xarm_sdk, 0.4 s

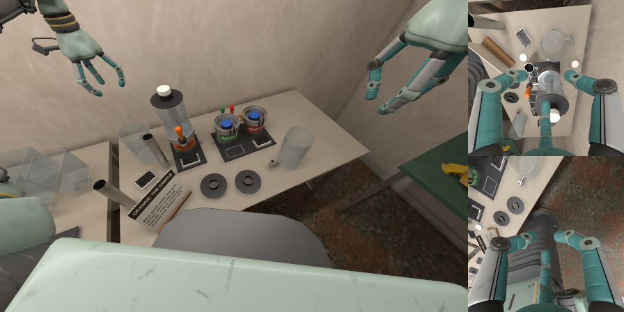R 383 -250 1353, 0 0 -100, -82 -58 0, 32, tips 0 -24 147, 20 12 146, -21 12 146. L 553 483 1245, 0 0 -100, 56 83 0, 68, tips 0 42 147, 36 -21 146, -36 -21 147. Base. Camera 99 9 1528, 58 6 -81, 10 -100 0
right.set_servo_cartesian([382.9, -250.3, 1353.0, -179.9, 0.0, -54.6])
right.set_gripper_position(191)
right.move_thumb(0.0, -24.5, 146.7)
right.move_index(20.5, 11.9, 146.4)
right.move_middle(-20.6, 11.9, 146.3)
left.set_servo_cartesian([552.9, 483.4, 1244.6, 179.9, 0.1, 145.7])
left.set_gripper_position(405)
left.move_thumb(0.0, 41.8, 146.7)
left.move_index(35.9, -21.1, 146.5)
left.move_middle(-36.3, -21.4, 146.9)
base.move(0.0, 0.0, 0.0)

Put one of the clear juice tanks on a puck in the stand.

right.set_servo_cartesian([383.5, -251.7, 1352.4, -179.9, 0.0, -54.6])
right.move_index(20.8, 12.0, 146.5)
right.move_middle(-20.0, 12.8, 145.8)
left.set_servo_cartesian([561.5, 502.9, 1189.8, 179.9, 0.0, 167.4])
left.set_gripper_position(659)
left.move_thumb(0.0, 65.7, 146.7)
left.move_index(57.3, -32.9, 146.5)
left.move_middle(-57.2, -32.7, 146.9)
base.move(-0.1, 0.0, 0.0)
